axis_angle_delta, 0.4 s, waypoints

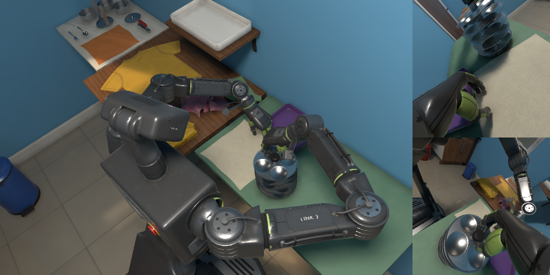R 395 -62 181, 0 0 -100, -24 97 0, 23, tips 14 27 124, 24 66 125, 6 65 125, -10 40 59, -21 40 53. L 514 123 24, -1 0 -100, -3 100 0, 41, tips 15 -19 125, 24 -74 125, 6 -74 125, -10 -40 66, -22 -39 60. Base. Camera -121 -529 1182, 33 55 -77, 72 -67 -18

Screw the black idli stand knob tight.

right position: -0.1 0.0 -0.3; rotation: 0.02 0.01 -1.00 1.8; gripper: 0.8; thumb: 0.7 3.6 -1.6; index: -0.3 -2.0 -0.7; middle: -0.1 -1.7 -0.7; ring: 0.0 0.2 -0.3; little: 0.0 0.1 -0.3
left position: 0.0 0.0 0.0; gripper: 4.0; thumb: 0.0 0.0 0.0; index: 0.0 0.0 0.0; middle: 0.0 0.0 0.0; ring: 0.0 0.0 0.0; little: 0.0 0.0 0.0
base: 0.0 0.0 0.0
